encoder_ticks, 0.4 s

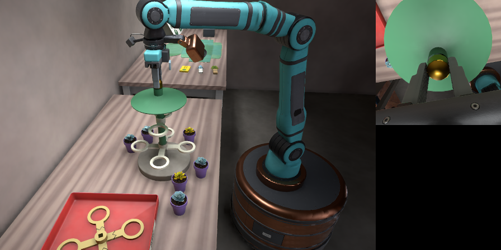R joints -7 6 78 0 96 -154, 701 80 369, 0 0 -100, -32 -95 0, 30. Base. Camera 779 913 747, -18 -81 -56, -97 22 -1
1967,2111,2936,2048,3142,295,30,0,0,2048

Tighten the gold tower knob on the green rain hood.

1967,2112,2936,2048,3143,949,1,0,0,2048
